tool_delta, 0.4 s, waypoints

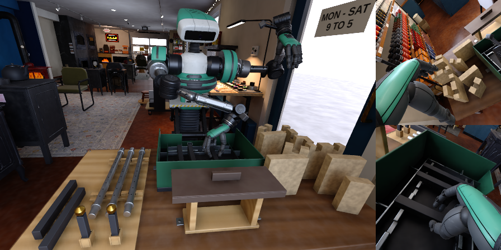R 136 402 648, 2 96 -29, -99 -1 -11, 27, tips 15 26 124, 24 68 125, 7 68 125, -10 40 62, -22 40 55. L 431 30 831, 1 100 0, -12 0 99, 96, tips 15 12 123, 21 -106 124, 4 -106 125, -13 -107 122, -28 -104 102. Base. Camera 455, 2 38 92, 100 -4 0

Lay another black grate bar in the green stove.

R545500346500500499501t500500500i500500500m500500500r500500503l501499504 L500500500 B500500500
